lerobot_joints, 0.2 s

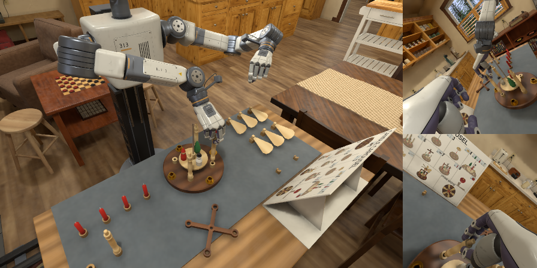R joints 110 8 -115 93 67 -63 96, 591 49 188, 3 3 -100, 100 -1 3, 9, tips 16 33 124, 24 57 126, 6 58 125, -10 43 56, -22 42 51. L joints 36 65 -13 102 113 -71 -39, 517 295 290, 19 -36 -91, -43 81 -41, 18, tips 17 -24 107, 17 -70 108, 7 -44 74, -10 -40 66, -21 -39 59. Torso joints 708. Base. Camera 1019 -356 746, -57 46 -68, 61 79 2
{"right_j1.pos": 109.7, "right_j2.pos": 8.4, "right_j3.pos": -115.4, "right_j4.pos": 93.2, "right_j5.pos": 67.3, "right_j6.pos": -63.3, "right_j7.pos": 95.7, "right_grip.pos": 10, "right_thumb_x.pos": 16.1, "right_thumb_y.pos": 33.0, "right_thumb_z.pos": 123.8, "right_index_x.pos": 24.2, "right_index_y.pos": 56.6, "right_index_z.pos": 125.8, "right_middle_x.pos": 5.7, "right_middle_y.pos": 58.4, "right_middle_z.pos": 124.6, "right_ring_x.pos": -10.5, "right_ring_y.pos": 42.8, "right_ring_z.pos": 55.8, "right_little_x.pos": -21.9, "right_little_y.pos": 41.7, "right_little_z.pos": 51.2, "left_j1.pos": 35.8, "left_j2.pos": 64.8, "left_j3.pos": -12.7, "left_j4.pos": 102.4, "left_j5.pos": 112.8, "left_j6.pos": -70.5, "left_j7.pos": -39.5, "left_grip.pos": 19, "left_thumb_x.pos": 16.7, "left_thumb_y.pos": -24.0, "left_thumb_z.pos": 106.6, "left_index_x.pos": 17.1, "left_index_y.pos": -69.6, "left_index_z.pos": 107.7, "left_middle_x.pos": 6.6, "left_middle_y.pos": -43.9, "left_middle_z.pos": 73.8, "left_ring_x.pos": -10.1, "left_ring_y.pos": -40.0, "left_ring_z.pos": 65.8, "left_little_x.pos": -21.3, "left_little_y.pos": -39.3, "left_little_z.pos": 59.4, "t1.pos": 707.9, "forward.pos": 0.0, "left.pos": 0.0, "turn_left.pos": 0.0}

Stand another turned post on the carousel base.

{"right_j1.pos": 108.9, "right_j2.pos": 8.3, "right_j3.pos": -115.8, "right_j4.pos": 93.1, "right_j5.pos": 66.3, "right_j6.pos": -63.1, "right_j7.pos": 96.3, "right_grip.pos": 0, "right_thumb_x.pos": 17.4, "right_thumb_y.pos": 42.8, "right_thumb_z.pos": 120.9, "right_index_x.pos": 23.0, "right_index_y.pos": 51.3, "right_index_z.pos": 124.1, "right_middle_x.pos": 6.3, "right_middle_y.pos": 53.4, "right_middle_z.pos": 123.0, "right_ring_x.pos": -10.7, "right_ring_y.pos": 43.2, "right_ring_z.pos": 55.5, "right_little_x.pos": -21.0, "right_little_y.pos": 40.8, "right_little_z.pos": 52.0, "left_j1.pos": 35.8, "left_j2.pos": 64.8, "left_j3.pos": -12.7, "left_j4.pos": 102.4, "left_j5.pos": 112.8, "left_j6.pos": -70.5, "left_j7.pos": -39.5, "left_grip.pos": 19, "left_thumb_x.pos": 16.7, "left_thumb_y.pos": -23.9, "left_thumb_z.pos": 106.7, "left_index_x.pos": 16.2, "left_index_y.pos": -69.9, "left_index_z.pos": 107.1, "left_middle_x.pos": 6.6, "left_middle_y.pos": -43.8, "left_middle_z.pos": 73.0, "left_ring_x.pos": -10.2, "left_ring_y.pos": -40.0, "left_ring_z.pos": 65.5, "left_little_x.pos": -21.0, "left_little_y.pos": -39.4, "left_little_z.pos": 59.4, "t1.pos": 707.9, "forward.pos": 0.0, "left.pos": 0.0, "turn_left.pos": 0.0}
